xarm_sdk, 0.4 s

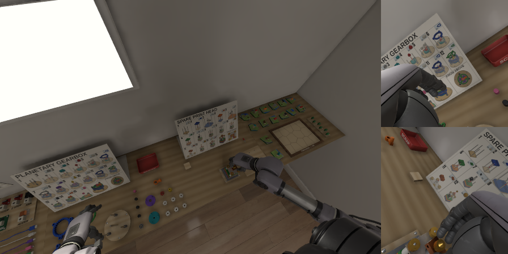R 293 -359 133, 0 -1 -100, 92 40 -1, 21, tips 15 29 124, 22 64 125, 5 65 125, -11 40 65, -27 38 59. L 369 319 220, 0 0 -100, -100 0 0, 96, tips 15 12 123, 26 -105 124, 5 -106 125, -16 -106 122, -40 -102 103. Base. Head -28 58. Camera 221 -32 910, 47 -25 -85, -47 -88 0
right.set_servo_cartesian([292.7, -359.3, 132.7, -179.6, 0.3, 113.3])
right.set_gripper_position(185)
right.move_thumb(14.9, 28.8, 124.3)
right.move_index(22.0, 64.4, 125.2)
right.move_middle(5.0, 64.9, 125.1)
right.move_ring(-11.4, 40.4, 65.0)
right.move_little(-27.1, 37.9, 59.1)
left.set_servo_cartesian([368.9, 319.3, 219.7, 180.0, -0.1, -90.0])
left.set_gripper_position(850)
left.move_thumb(15.0, 12.0, 123.1)
left.move_index(25.9, -105.4, 124.4)
left.move_middle(5.0, -106.2, 125.3)
left.move_ring(-16.1, -106.3, 121.7)
left.move_little(-39.7, -102.0, 103.2)
base.move(0.0, 0.0, 0.0)
head.move(-28.0, 58.0)

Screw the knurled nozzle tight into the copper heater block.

right.set_servo_cartesian([294.6, -357.4, 134.4, -179.7, -0.4, 162.5])
right.set_gripper_position(188)
right.move_thumb(14.9, 29.1, 124.8)
right.move_index(22.1, 64.5, 125.4)
right.move_middle(5.0, 65.0, 125.6)
right.move_ring(-11.5, 40.4, 66.2)
right.move_little(-27.3, 37.8, 58.8)
left.set_servo_cartesian([369.3, 319.5, 219.9, 180.0, 0.0, -90.0])
base.move(-0.1, 0.1, 0.0)
